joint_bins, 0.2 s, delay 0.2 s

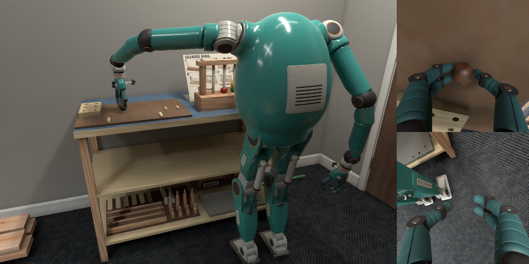R joints -33 18 -15 51 136 -15 -14, -98 -324 413, 30 13 -94, -24 -95 -21, 39, tips 0 -29 145, 12 28 147, -12 28 147. L joints 61 82 -81 50 112 -67 -8, 415 659 839, 0 0 -100, -97 -25 0, 36, tips 0 28 146, 12 -26 147, -12 -25 147. Torso joints 486. Base. Camera -1053 707 1237, 89 -29 -37, -31 -95 -1

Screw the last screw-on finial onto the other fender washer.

128 128 128 128 128 128 128 80 128 128 128 128 128 128 128 128 128 128 128 128 128 128 128 128 40 128 128 128 128 130 128 128 130 128 128 128 128 128
